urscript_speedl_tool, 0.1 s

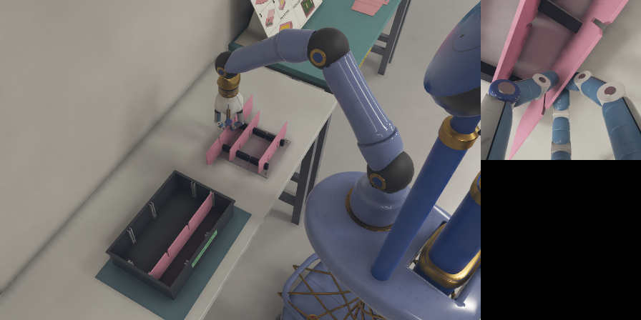R -33 1133 1011, -1 100 0, -87 -1 49, 5, tips 0 -11 147, 7 5 147, -10 6 147. Camera 1197, 0 79 61, 100 0 0

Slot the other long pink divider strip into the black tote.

speedl(in_tool([0.000, 0.000, -0.074, 0.00, 0.00, 0.00]), a=5)
rq_move(255)
set_thumb([0.000, 0.000, 0.000])
set_index([0.000, 0.000, 0.000])
set_middle([0.009, -0.003, 0.002])
